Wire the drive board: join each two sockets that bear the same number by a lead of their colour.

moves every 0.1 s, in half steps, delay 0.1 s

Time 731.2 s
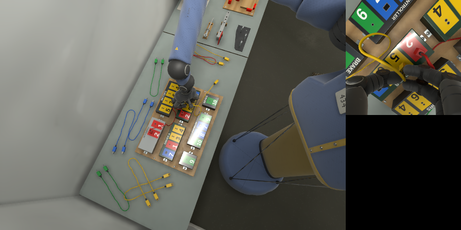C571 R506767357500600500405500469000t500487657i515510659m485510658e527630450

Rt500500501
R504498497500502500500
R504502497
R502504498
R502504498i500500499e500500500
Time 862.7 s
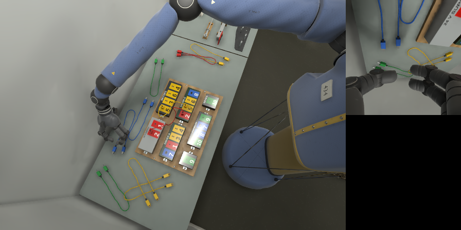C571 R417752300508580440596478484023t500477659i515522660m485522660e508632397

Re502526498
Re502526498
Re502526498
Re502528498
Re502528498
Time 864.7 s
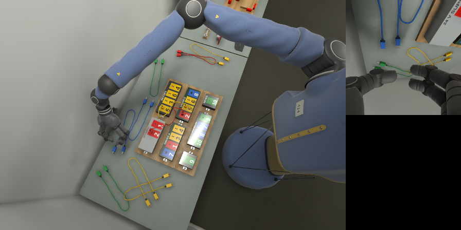C571 R417751300508580440596478484023t500477659i515522660m485522660e513649402

Re503526493
Re503528493
R504498499e503528493
Re503528493
Re502528491
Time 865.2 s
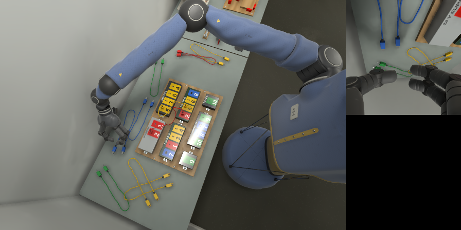C571 R417752300508580440596478484023t500477659i515522660m485522660e515653402

Re502530491
Re500528492
Re500526492
R502498498e500522490
Re500522490
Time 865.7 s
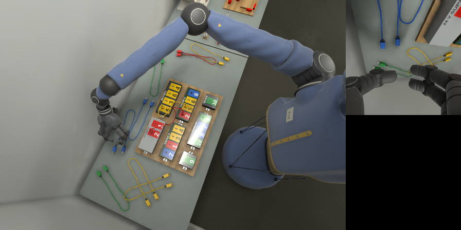C571 R417752300508580440596478484023t500477659i515522660m485522660e517658402

Re498522492
Re498522492
Re498520492
Re498518492
hold
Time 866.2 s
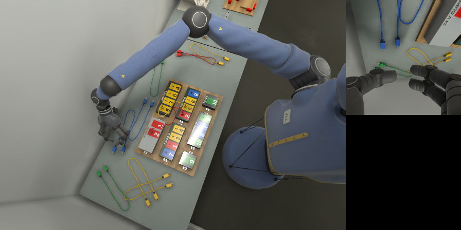C571 R417752300508580440596478484023t500477659i515522660m485522660e518661402

Re496516493
hold
Re496516493
hold
hold
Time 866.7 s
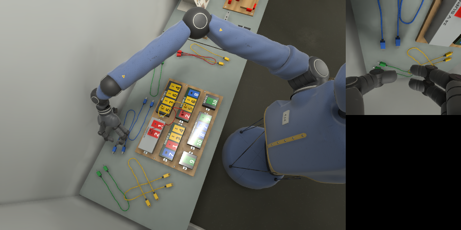C571 R417752300508580440596478484023t500477659i515522660m485522660e518662401

hold
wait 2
Re496512493
R502496498e498516492
Re500520492
Re500522492
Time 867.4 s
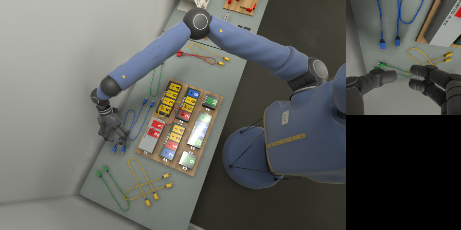C571 R417752300508580440596478484023t500477659i515522660m485522660e519663401

Re502526489
R504496497e502526489
R504498497e502526489
Re500522490
R502500500
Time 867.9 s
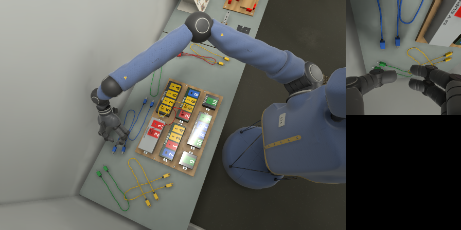C571 R417752300508580440596478484023t500477659i515522660m485522660e520668400

hold
hold
R502498498
hold
hold
R505528495t500499500m500501500
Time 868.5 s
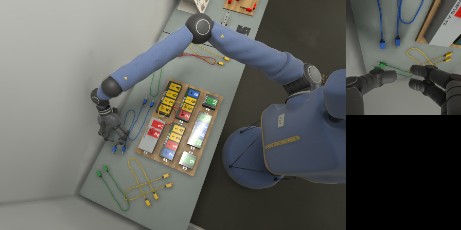C571 R417752300508580440596478484023t500477659i515522660m485522660e521669400

R507560493
R507584493502498500500
R507588493502496500500
R508578490500496500500
R509564494
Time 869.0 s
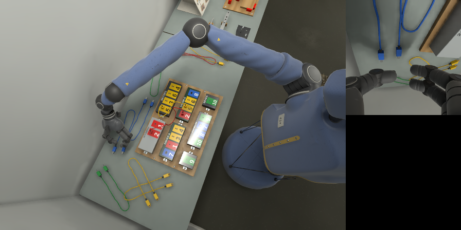C571 R418767299509580441596478485024t500476658i515522660m485522660e518676400

R505546497
R505534497
R503516495
R502504498
R502498498
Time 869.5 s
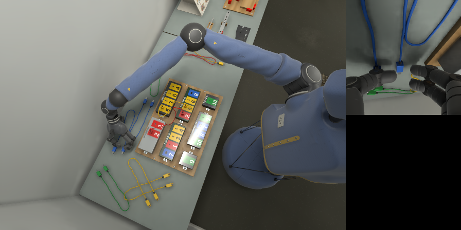C571 R419779298510580440596478486024t500476658i515522660m485523660e515683401

hold
R502500500
R504506509
R506514517
R506516517
R504516511
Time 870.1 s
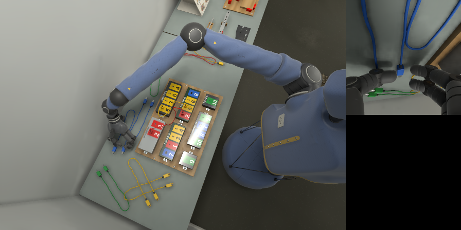C571 R419781300510580441596478486024t500476658i515522660m485523660e516683403

R503512505502500502500
R502508500
R500502492
R499502486
R498500482
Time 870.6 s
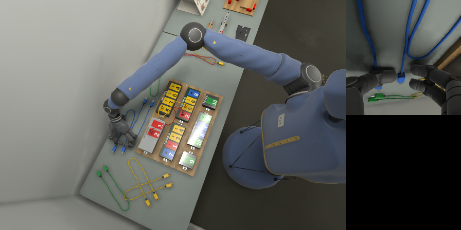C571 R419784302509580441597478486024t500476658i515522660m485523660e515684403

R498500482
R500500482
R500500482
R500498482t500500501
R499500484
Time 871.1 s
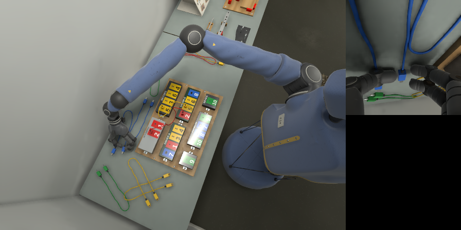C571 R418784298509581441597479485024t500476658i515522660m485523660e515685400

R500500492
R502500500
R505502503
R503504504t500499500
R502502502500500498500
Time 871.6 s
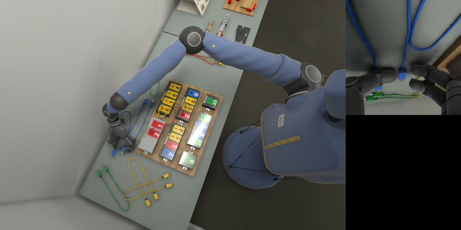C571 R418785297509580441597479486024t500476659i515522660m485523660e514685399

R502502502
hold
hold
Rt500504500i500496500m500496500
Rt500505500i500495500m500495500
Ri500495500m500495500
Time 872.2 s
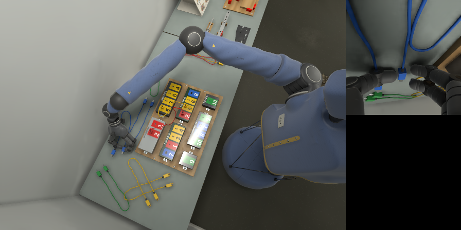C571 R418785297509580441597479486023t500476659i515522660m485522660e514685399

Rt500504500i500495500m500495500
Rt500503500i500495500m500495500
Rt500503500i500495500m500495500
Rt500504500i500495500m500495500
Rt500504500i500495500m500495500
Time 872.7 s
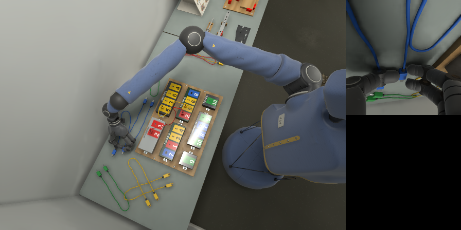C571 R418784297509580441597479486011t500482659i515516660m485514660e514685399

Rt500504500i500495500m500495500
Rt500499500i500499500m500495500
Rt500499499m500495500
Rm500495500
Rt500502498m500499499
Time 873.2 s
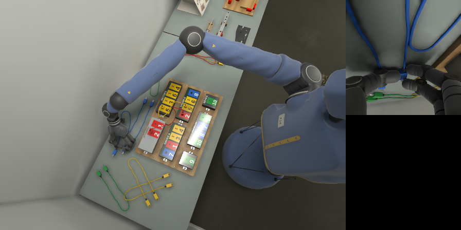C571 R418784297510580441597478486006t500483659i515515660m485507660e514685399

Rt500505498i500496499m500498498
Rt500508497i500494498m500497497
Rt500509496i500493497m500496497
hold
Ri500492497
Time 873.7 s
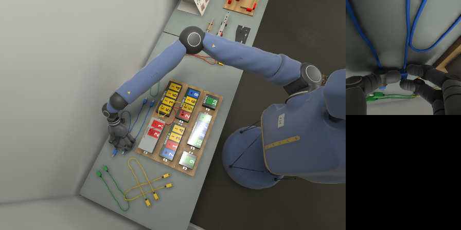C571 R418784297510580441597478486003t500484659i515516660m485503658e514686399

Ri500491497
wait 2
R504500497t500513492i500487494m500496498
R504496497t500519488i500482491m500491495
R504492497
R504488497t500519488i500480490m500493496
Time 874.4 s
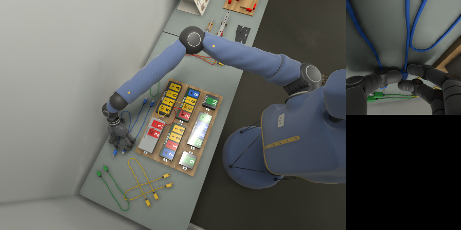C571 R418784297510580441597478486000t500486659i515517661m485499656e514685399

R502484498t500516490
R502480500t500512493i500481490m500495498
R502474500t500509495i500484491m500498499
R502468500t500507496i500485492m500499500
R502462498
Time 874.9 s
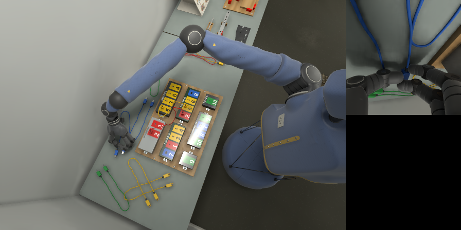C571 R418781297509580441597478486000t500489658i515518664m485499656e515683400

R504460497
R504472497
R502488498
hold
hold
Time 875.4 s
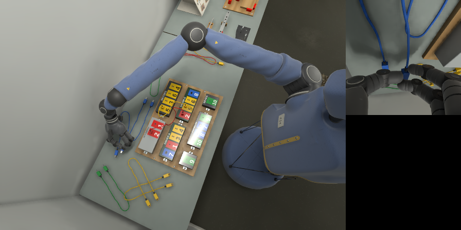C571 R419774297509580441597478486000t500488658i515518664m485499657e516680400

hold
R498468482500496508500
R494442462499492516500
R494426442500486529500t500509495i500485492m500498499
R498432429501478536500t500508496m500498500
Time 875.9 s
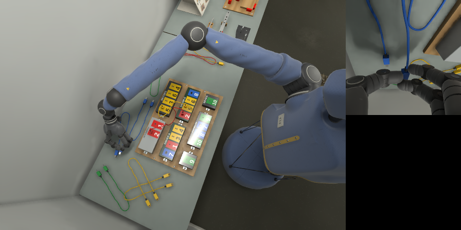C571 R417768294507580441598483488000t500488658i515518664m485499657e517677398

R499442416504474542500e513452452
R506456409505472544500t500510494i500484492m500497499e512454447
R518468407505468546500t500512492i500483490m500495497
R530474408505466546500t500514490i500481489m500494496
R549482412508462547500t500516489i500480488m500493495
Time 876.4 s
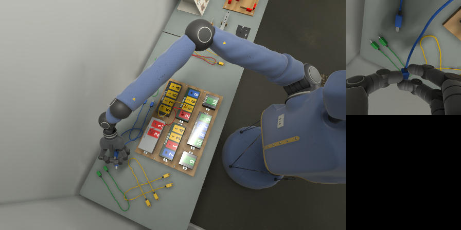C571 R418756273491581443597519512000t500488659i515517664m485499657e521663388

R564488424510462547500t500517488i500478487m500492494
R579492435509460545500t500517488i500477486
R586494444509460543500t500518488m500491494e524460497
R590496451508462541500e520470508
R593498457508462541500e520470506
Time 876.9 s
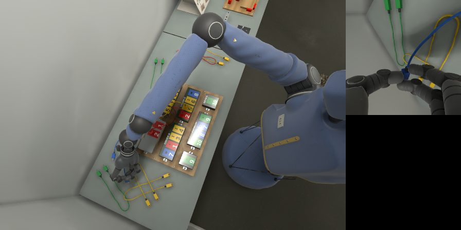C571 R435753255478579443572553546000t500489658i515518664m485498656e528650383

R594500460508464539500e524466499
R596502460507464535500e525464493
R596502460507466533500
R596500460506468531500
R594502462506472527500e520474486
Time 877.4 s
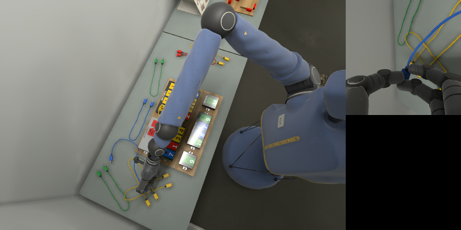C571 R459753245470573439531568566000t500490657i515518665m485498656e535639382

R594500460503474524500e519474484
R592500463502476520500e515480485
R589500464501478514500t500514491i500478487m500493496e511484485
R573500469501484506500t500511494i500481489m500496498e505492487
R556500476502488500500t500507496i500484491m500498500
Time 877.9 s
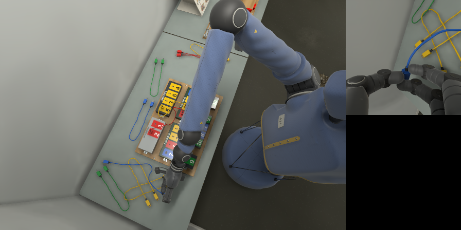C571 R482754236470569434501570572000t500490657i515518665m485498656e541632378

R532498485t500508495i500483490m500498499
Rt500508495i500484491m500498499
hold
hold
hold
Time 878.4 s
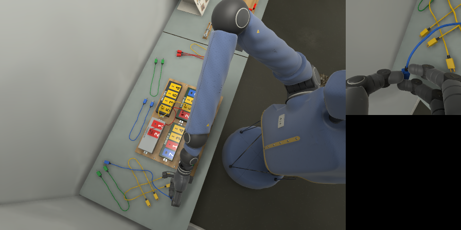C571 R490754233473569433498569572000t500489658i515518665m485499657e542631377

hold
Re481524518
Re466544535
Re460556543
Re461556541
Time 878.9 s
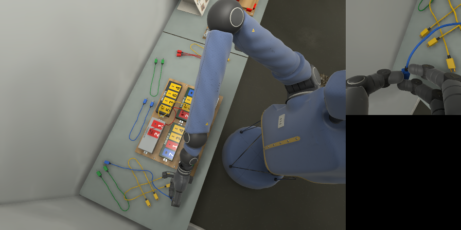C571 R490754233474569433498569572000t500489658i515518665m485499657e539635380

Re461560539
R504498497500500502500e462560536
Re464562534
Re464564532
Re465568530
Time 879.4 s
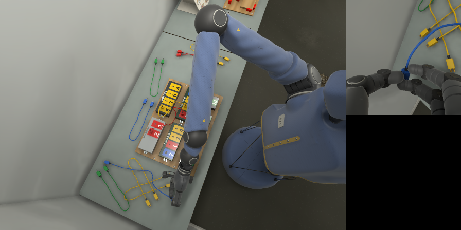C571 R490754233473569433497569572000t500489658i515518665m485499657e530649390

Re467568527
R502500498
Re490524510
R504498497
hold
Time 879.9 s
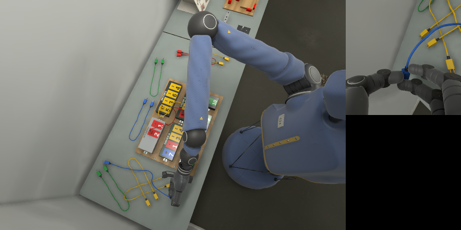C571 R490754233473569433497569572000t500489658i515518665m485499657e523661395

hold
hold
R526496515501498504500
R552492532502496508500
R568488543503490516500
R570490543506486521500e526472540
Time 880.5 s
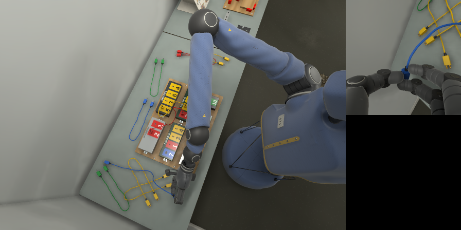C571 R495753236472568433495569572000t500489658i515518665m485499657e525660398

R570492541510482527500t500509495m500497499e528468535
R570492541510480529500t500508495m500498499e530470537
R570492543510480529500e530472537
R570492545510480529500t500509495m500497499e532474536
R568490543509484525500t500508495e530476535
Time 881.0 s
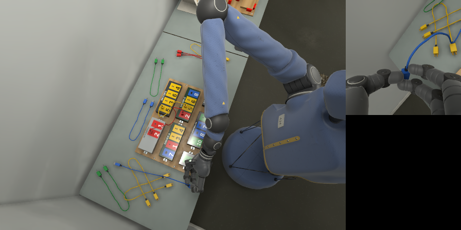C571 R512751249467565432468560573000t500489658i515518665m485499657e533652408

R568492541506488519500e530478535
R559490537504492511500t500509495i500484491
R549494529
R528496515t500510494i500483490m500496498
Rt500508495i500485491m500498499
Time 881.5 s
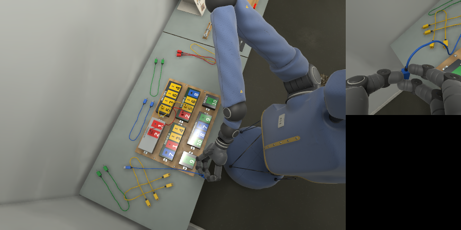C571 R527749260464563431452551572000t500489658i515518665m485499657e540645415

hold
hold
R477500515501500504500
R448502535502498510500e504536558
R427504552506494519500e507544572
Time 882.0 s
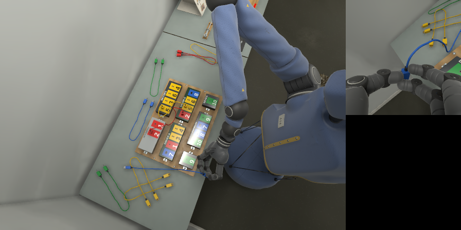C571 R527749261464563432452550572000t500489658i515518665m485499657e540646417

R419504555510490529500e508544570
R417506556512488538500t500509494i500484491m500497498e507546566
R419506553515488542500t500511493i500482490m500496497
R417508556517490543500t500513492i500481489m500494497
R419510555517490543500t500514490i500479487m500493495
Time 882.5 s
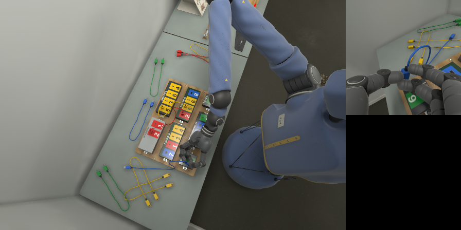C571 R505751275454558433435530570000t500489658i515518665m485499657e542656434

R419518555516492540500t500516489i500478487m500492495e504562558
R423524552513494534500t500518488i500476486m500491494e505562554
R439532541509496525500t500517488i500476485
R457536529505498515500m500491494
R475536515t500516490i500476486m500492495
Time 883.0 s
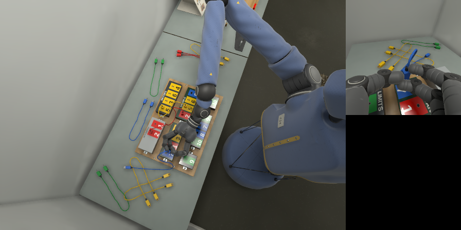C571 R485756289442549435425499566000t500490658i515518665m485498657e542671446

R489530506t500512492i500479488m500494497
R498518500t500509495i500482490m500497499
Rt500507496i500484491m500498500
R504498497m500498499
Rt500508495
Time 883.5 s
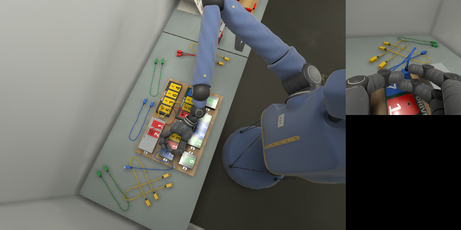C571 R481763291440548435425496566000t500489658i515518665m485499658e541678449

hold
hold
R502504498
R502508498500502502500
R504512497498502502500
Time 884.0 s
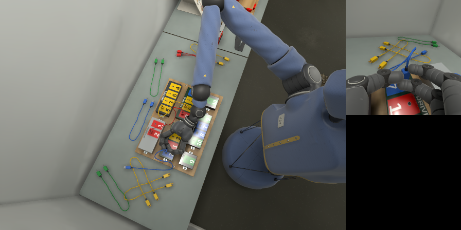C571 R481764291440548435425496566000t500489659i515518665m485499658e540679449

R503512495498502502500e495516503
R503512495498502502500
R503510495
hold
hold
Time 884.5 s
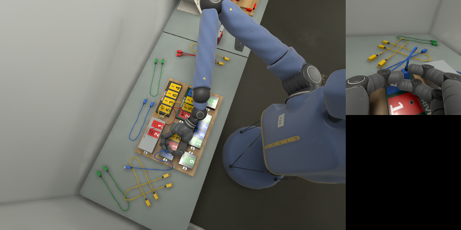C571 R481767291439546436426496568000t500489659i515518665m485499658e538682448

hold
R502500498498502502500
R502502498497502505500
R502504498
R500502498
R501500496
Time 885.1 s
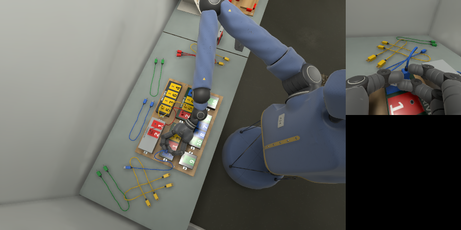C571 R481768291437544436427496568000t500489659i515518665m485499658e538685449

R501500496
R501502496
hold
R502500498
hold
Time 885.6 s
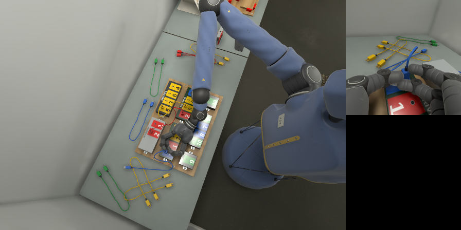C571 R481769290437544436427496568000t500489659i515518665m485499658e537686449

hold
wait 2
R500500498
hold
Rt500509494i500483490m500497498
Rt500511493i500482489m500495497
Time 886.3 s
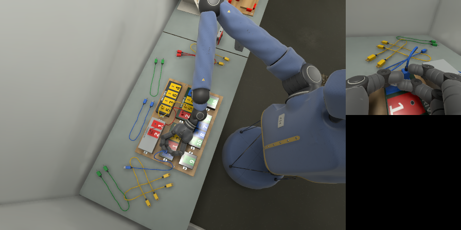C571 R481769290437544436427496568000t500489658i515518665m485499657e537686449

Rt500513492i500480488m500494496
R502500498t500515490i500478486m500492495
Rt500517488i500476485m500491494
R502502498m500490494
Rt500517488
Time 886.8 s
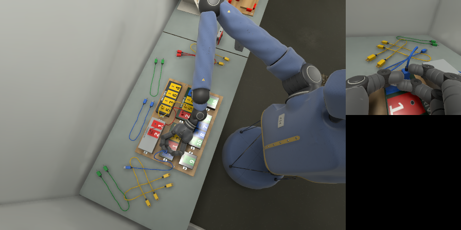C571 R481769290437543436427496568000t500490658i515518665m485498657e537686449

R502504500m500491494
hold
hold
hold
R502504498
R502506498
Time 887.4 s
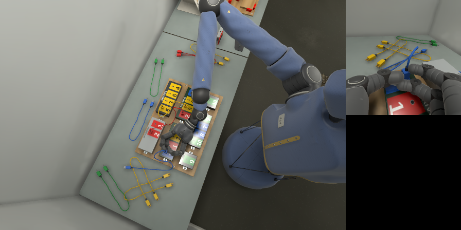C571 R481769290437543435427496568000t500490658i515518665m485498657e537686449

hold
R502508498
hold
hold
hold
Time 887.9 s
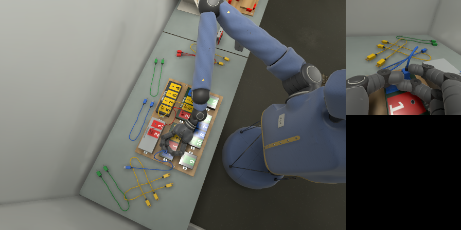C571 R481770290437543436427495568000t500490658i515518665m485497657e537687449

R502504498
R502506498
R502508498
R502510500
R502510500
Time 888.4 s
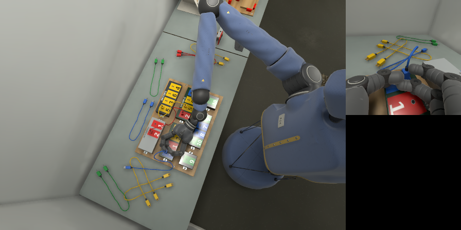C571 R481770290437543436427495568000t500490658i515518665m485497657e537688449

R502512498
hold
hold
hold
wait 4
R502510498
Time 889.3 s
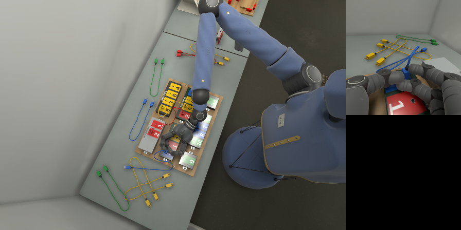C571 R481771290437543436427495568000t500490657i515519665m485497656e537688449

hold
R504512497
R503514495
hold
hold
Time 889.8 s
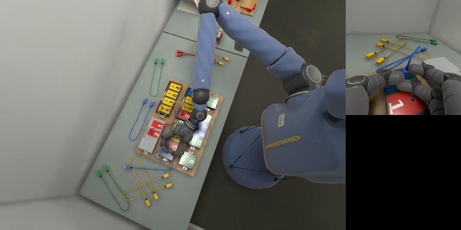C571 R481771291437543436427495568000t500490657i515519665m485497656e536689449

hold
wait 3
R501514496
R501516496
hold
hold
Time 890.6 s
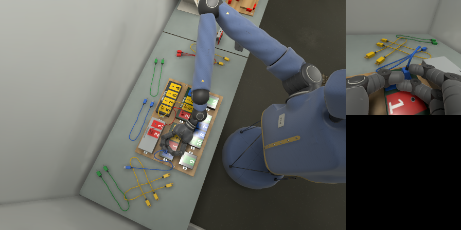C571 R481772290437543436427495568000t500490657i515519665m485497656e536689449

R501512496
hold
hold
R501514496
hold
R501516496
Re498506500
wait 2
R501514496
